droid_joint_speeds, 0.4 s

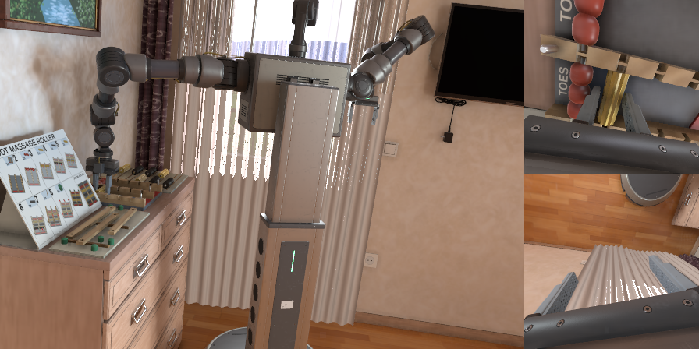R joints -12 132 2 133 -51 21 146, 344 -451 347, 0 0 -100, 0 100 0, 110. L joints 80 102 -130 99 -40 -5 -117, 164 660 37, 0 0 -100, -36 -93 0, 35. Torso joints 893. Base. Camera -1693 612 601, 93 -28 -24, -26 -96 11

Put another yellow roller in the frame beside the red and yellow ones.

[-0.01, 0.00, 0.00, -0.01, 0.00, 0.00, 0.00, 0.00, -0.02, 0.14, 0.47, 0.24, -0.48, -0.07, 0.10, 0.59, 0.000, 0.000, 0.000, 0.000]
